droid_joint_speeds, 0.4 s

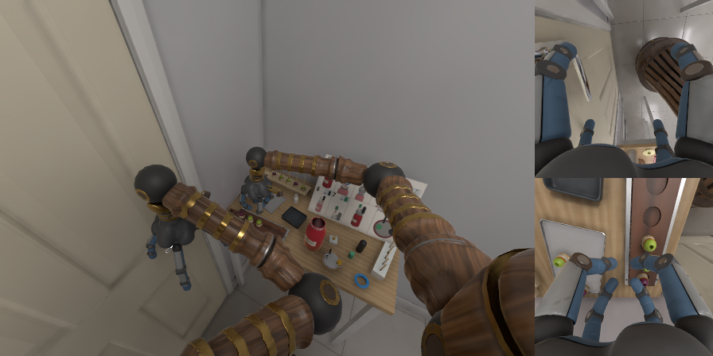R joints 31 73 -95 89 73 -82 -35, 721 -80 73, 3 4 -100, -9 100 4, 40, tips 0 -30 179, 30 0 179, 0 30 179, -30 0 179. L joints 105 -63 -98 137 -76 -115 33, 471 160 221, 0 0 -100, 0 -100 0, 195, tips 0 110 179, 110 0 179, 0 -110 179, -110 0 179. Torso joints 411. Base. Camera 118 -18 811, 72 -14 -68, -19 -98 0

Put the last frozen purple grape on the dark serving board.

[-0.31, 0.03, 0.14, -0.80, 0.12, 0.20, -0.51, 0.79, 0.000, 0.000, 0.000, 0.000, 0.000, 0.000, 0.000, 0.000, 0.000, 0.000, 0.000, 0.000, 0.00, 0.00, 0.00, 0.01, 0.00, 0.00, 0.00, 0.00, 0.000, 0.000, 0.000, 0.000, 0.000, 0.000, 0.000, 0.000, 0.000, 0.000, 0.000, 0.000, 0.000, 0.000, 0.000, 0.000]
